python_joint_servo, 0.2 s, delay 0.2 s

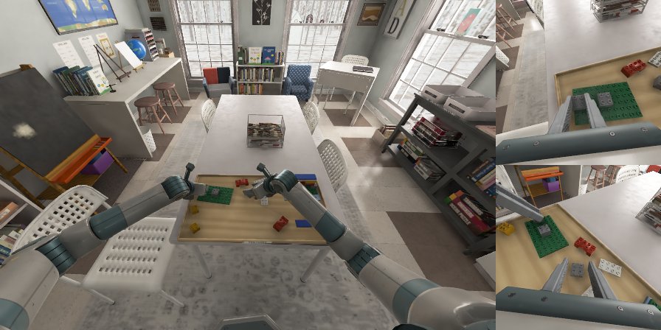R joints 27 21 -36 104 -149 70 5, 670 -66 54, 53 41 -74, 61 -80 0, 48. L joints 45 37 -65 103 -154 65 50, 703 162 45, 62 -16 -77, -24 -97 0, 30. Torso joints 714. Base. Camera 138 -7 710, 73 -7 -68, -9 -100 0
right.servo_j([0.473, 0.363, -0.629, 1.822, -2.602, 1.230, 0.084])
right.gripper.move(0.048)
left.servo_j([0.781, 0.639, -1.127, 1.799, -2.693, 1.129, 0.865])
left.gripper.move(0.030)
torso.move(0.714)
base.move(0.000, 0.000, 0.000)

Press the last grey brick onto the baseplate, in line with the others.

right.servo_j([0.457, 0.362, -0.635, 1.794, -2.609, 1.191, 0.071])
left.servo_j([0.771, 0.637, -1.130, 1.784, -2.701, 1.111, 0.861])
left.gripper.move(0.020)
